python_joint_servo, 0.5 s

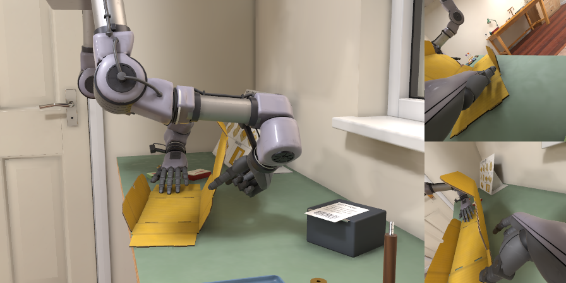R joints -3 19 86 72 -96 -25, 283 -218 904, -68 45 -58, 66 73 -20, 53, tips 15 0 125, 25 92 126, 5 44 74, -11 40 66, -27 38 59. L joints -10 10 78 57 -88 -117, 222 202 777, -5 -22 -98, 25 94 -22, 21, tips 56 -104 74, 29 -134 107, 5 -146 110, -19 -136 106, -44 -122 86. Torso joints 724. Base. Camera 3 -1272 1180, 23 96 -16, 97 -24 -1
right.servo_j([-0.045, 0.330, 1.498, 1.258, -1.672, -0.443])
right.gripper.move(0.053)
right.move_thumb(0.015, 0.000, 0.125)
right.move_index(0.025, 0.092, 0.126)
right.move_middle(0.005, 0.044, 0.074)
right.move_ring(-0.011, 0.040, 0.066)
right.move_little(-0.027, 0.038, 0.059)
left.servo_j([-0.167, 0.169, 1.363, 1.000, -1.540, -2.047])
left.gripper.move(0.021)
left.move_thumb(0.056, -0.104, 0.074)
left.move_index(0.029, -0.134, 0.107)
left.move_middle(0.005, -0.146, 0.110)
left.move_ring(-0.019, -0.136, 0.106)
left.move_little(-0.044, -0.122, 0.086)
torso.move(0.724)
base.move(0.000, 0.000, 0.000)

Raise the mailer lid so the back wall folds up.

right.servo_j([-0.045, 0.331, 1.497, 1.257, -1.672, -0.444])
right.gripper.move(0.052)
right.move_thumb(0.015, 0.000, 0.124)
right.move_middle(0.005, 0.043, 0.075)
right.move_ring(-0.011, 0.041, 0.066)
left.servo_j([-0.248, 0.170, 1.571, 0.923, -1.567, -1.918])
left.gripper.move(0.009)
left.move_index(0.029, -0.133, 0.106)
left.move_middle(0.005, -0.128, 0.122)
left.move_ring(-0.020, -0.141, 0.102)
left.move_little(-0.044, -0.121, 0.085)
